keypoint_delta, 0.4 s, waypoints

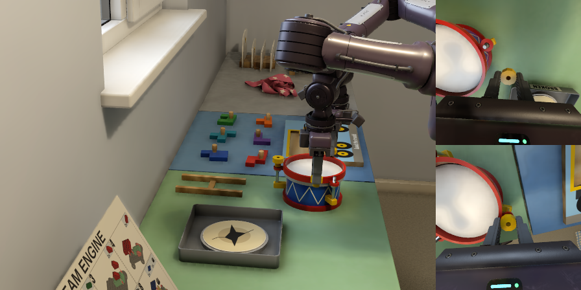R 313 633 1609, 1 100 0, 32 0 95, 27. L 242 624 1407, 0 100 0, -9 0 -100, 27. Base. Camera 745, 0 36 93, 100 -1 0

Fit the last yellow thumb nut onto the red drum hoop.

R500500500509499526492500475 L546460537518499530482500468 B500500500
